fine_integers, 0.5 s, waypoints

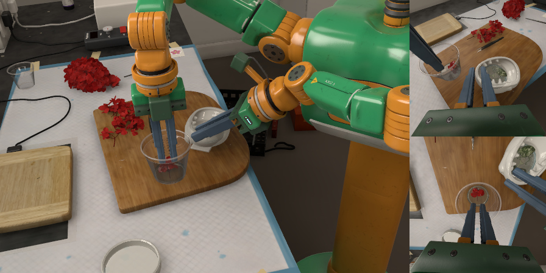R 314 -281 70, -1 0 -100, -68 74 1, 9. L 219 -276 59, 18 -80 -57, -98 -22 0, 13. Camera 772 130 551, -66 -47 -59, -55 84 -6
31360,-28113,7042,11366,-29194,-84,872,21873,-27594,5948,18524,-14770,9620,1264

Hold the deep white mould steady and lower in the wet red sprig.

31397,-28136,6610,11375,-29233,-47,936,21891,-27677,5931,18561,-14746,9638,1187
